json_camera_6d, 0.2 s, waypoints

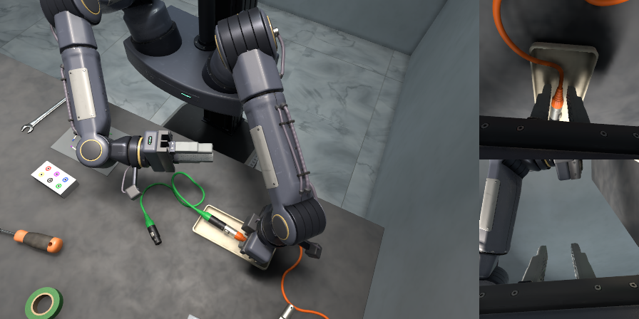R -68 -13 666, 100 1 4, -4 39 92, 34. L 17 182 716, -36 37 86, -46 73 -51, 22. Camera 721, 8 -53 -85
{"right": {"position": [-0.068, -0.013, 0.666], "rotation": [0.005, 0.919, -0.393, -0.044, 0.393, 0.918], "gripper": 0.034}, "left": {"position": [0.017, 0.182, 0.716], "rotation": [0.811, 0.578, 0.090, -0.463, 0.728, -0.505], "gripper": 0.022}}

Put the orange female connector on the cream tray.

{"right": {"position": [-0.068, -0.013, 0.666], "rotation": [0.005, 0.919, -0.393, -0.044, 0.393, 0.918], "gripper": 0.034}, "left": {"position": [0.021, 0.178, 0.707], "rotation": [0.811, 0.578, 0.090, -0.463, 0.728, -0.505], "gripper": 0.022}}
